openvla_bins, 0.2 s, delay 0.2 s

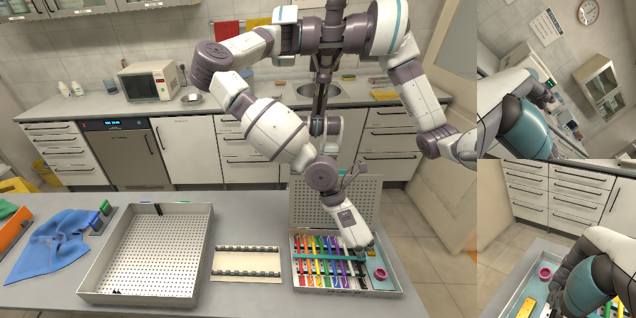R 354 242 653, 49 61 62, 5 69 -72, 0, tips 20 48 152, 27 65 155, 9 54 86. L 453 30 386, -100 6 3, 0 -50 87, 119, tips 21 14 152, 30 -130 154, 6 -130 154. Base. Camera 703, -8 -80 -60

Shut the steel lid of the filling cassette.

120 92 129 121 131 131 0 128 129 128 128 128 128 128 128 128 128 128 128 128 128 128 255 128 128 128 128 128 128 128 128 128 128 128 128
